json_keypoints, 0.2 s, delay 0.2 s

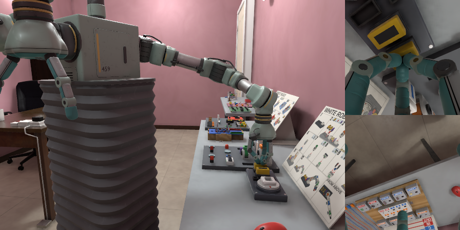R 327 -382 349, 0 0 -100, 49 87 0, 142, tips 0 -82 147, 71 41 147, -71 41 147. L 553 293 70, 1 0 -100, -91 -43 -1, 3, tips 0 10 146, 8 -5 146, -8 -5 146. Base. Camera 763 -602 413, -56 81 -18, 82 57 -2
{"right": {"points": [327.2, -382.1, 469.2, 287.3, -452.3, 349.0, 366.7, -311.0, 349.3], "thumb": [0.0, -81.8, 146.7], "index": [70.7, 40.8, 146.7], "middle": [-70.7, 40.8, 146.7]}, "left": {"points": [552.8, 292.6, 190.3, 542.9, 288.1, 70.2, 564.1, 298.1, 70.3], "thumb": [0.0, 9.7, 146.2], "index": [8.2, -5.2, 146.1], "middle": [-8.4, -5.0, 146.3]}, "base": [0.0, 0.0, 0.000]}

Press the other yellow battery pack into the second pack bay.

{"right": {"points": [329.7, -381.2, 468.8, 289.5, -451.5, 348.8, 369.1, -310.2, 348.9]}, "left": {"points": [552.5, 292.9, 185.0, 541.6, 288.3, 64.9, 563.6, 298.6, 65.0], "thumb": [0.0, 10.0, 146.9], "index": [8.4, -5.4, 146.2], "middle": [-8.6, -5.1, 147.0]}}
